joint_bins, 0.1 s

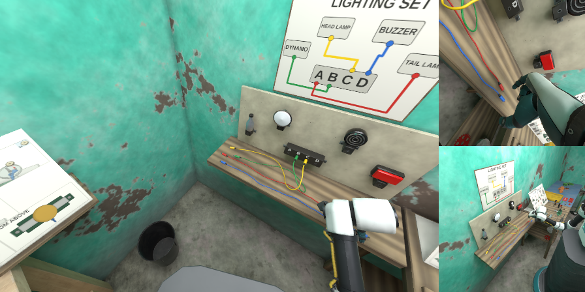R joints 5 15 118 -17 -94 8, 400 -389 81, -18 -38 -91, 94 -33 -5, 50, tips 15 2 124, 14 92 125, 7 43 75, -10 40 66, -21 39 59. Torso joints 342. Base. Head 13 41. Camera 92 14 649, 71 17 -68, 22 -98 -1

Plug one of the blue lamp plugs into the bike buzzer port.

129 127 123 127 127 129 134 128 128 128 128 128 128 128 128 128 128 128 128 128 128 128 128 128 128 128 128 128
